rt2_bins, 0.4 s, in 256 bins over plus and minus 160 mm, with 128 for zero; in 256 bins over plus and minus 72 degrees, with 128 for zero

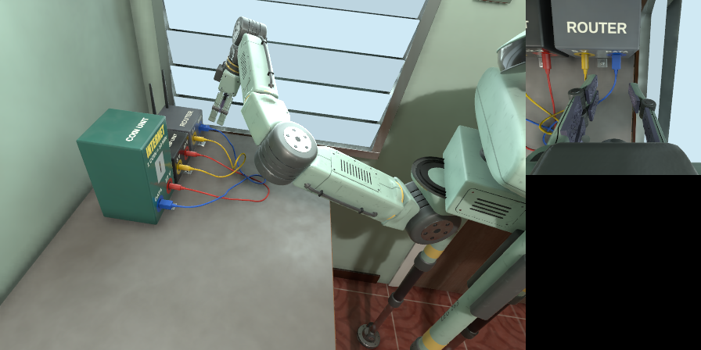R 814 -136 107, 31 5 -95, 25 -97 3, 47. Base. Camera 416 606 597, 24 -72 -65, -92 -38 8

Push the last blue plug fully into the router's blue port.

0 83 137 159 118 126 127 64 128 128 128
